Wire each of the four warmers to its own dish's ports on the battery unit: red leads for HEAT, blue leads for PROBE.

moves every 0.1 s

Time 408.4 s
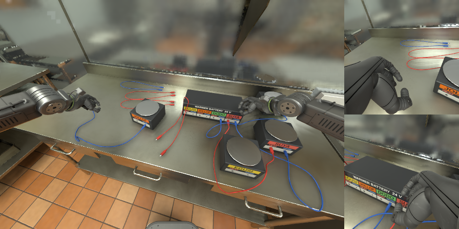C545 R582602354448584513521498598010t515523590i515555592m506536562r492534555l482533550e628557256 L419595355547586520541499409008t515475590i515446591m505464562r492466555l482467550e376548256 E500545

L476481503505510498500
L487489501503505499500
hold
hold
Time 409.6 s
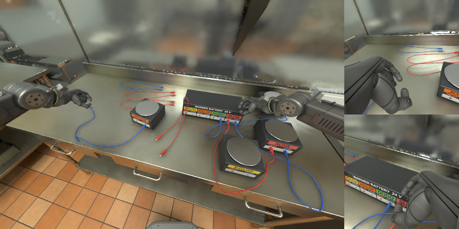C545 R582602354448584513521498598010t515523590i515555592m506536562r492534555l482533550e628556256 L413591356551584519533502406008t515475590i515446591m505464562r492466555l482467550e375549253 E500545

hold
hold
L500499498 B498504500
B493515499
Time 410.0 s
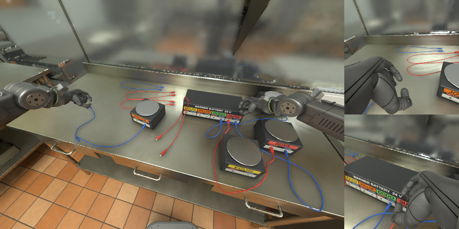C545 R582602354448584513521499598010t515523590i515555592m506536562r492534555l482533550e627556255 L412590356550584519533502406008t515475590i515446591m505464562r492466555l482467550e375549253 E500545

B486529499
R494497496501500499500 B481539499
B479543499
B482538499
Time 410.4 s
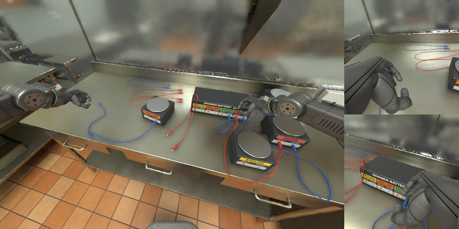C545 R582601354449585513521497598010t515523590i515555592m506536562r492534555l482533550e631557257 L413591356551584520533502406008t515475590i515446591m505464562r492466555l482467550e378549254 E500545

R502501501 B488526499
B495511499
hold
hold
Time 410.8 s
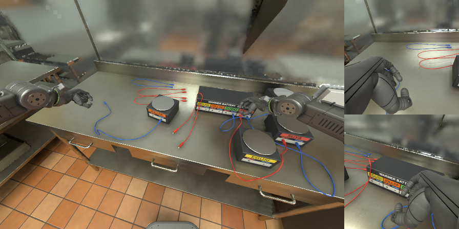C545 R583602355448584513522498598010t515523590i515555592m506536562r492534555l482533550e627557255 L414590356550584519533502406008t515475590i515446591m505464562r492466555l482467550e375549253 E500545

hold
hold
hold
hold
